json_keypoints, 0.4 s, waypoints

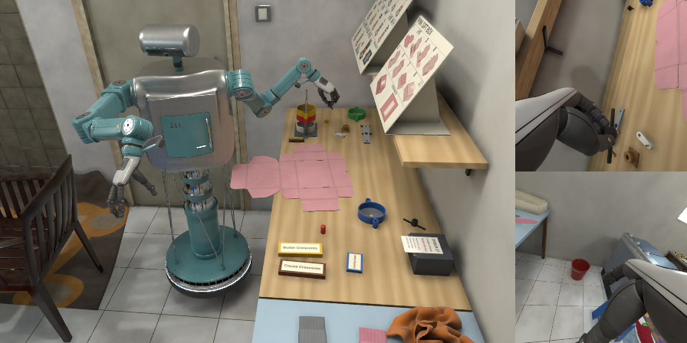R 682 -133 293, 22 21 -95, 72 -70 2, 96, tips 15 -17 120, 21 109 123, 4 111 122. L -114 678 209, -25 28 -92, -69 -72 -3, 15, tips 15 -32 124, 21 -61 125, 4 -62 125. Base. Camera 1689 120 988, -84 9 -53, 13 99 -5
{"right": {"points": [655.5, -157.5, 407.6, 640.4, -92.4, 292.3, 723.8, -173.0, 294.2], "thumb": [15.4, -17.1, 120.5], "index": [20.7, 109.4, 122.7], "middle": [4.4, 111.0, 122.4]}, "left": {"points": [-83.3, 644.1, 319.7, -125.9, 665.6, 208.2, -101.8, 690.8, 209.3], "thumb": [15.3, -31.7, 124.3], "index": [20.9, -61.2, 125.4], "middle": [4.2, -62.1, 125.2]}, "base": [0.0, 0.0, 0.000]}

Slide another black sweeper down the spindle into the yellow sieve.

{"right": {"points": [655.1, -157.7, 408.0, 640.0, -92.5, 292.7, 723.4, -173.2, 294.6], "thumb": [15.4, -17.3, 120.4], "index": [21.1, 110.6, 121.0]}, "left": {"points": [-215.9, 559.4, 377.4, -245.5, 594.8, 266.2, -228.6, 605.6, 267.0], "thumb": [17.3, -40.7, 121.3], "index": [20.9, -55.2, 123.4], "middle": [4.4, -59.7, 124.1]}}
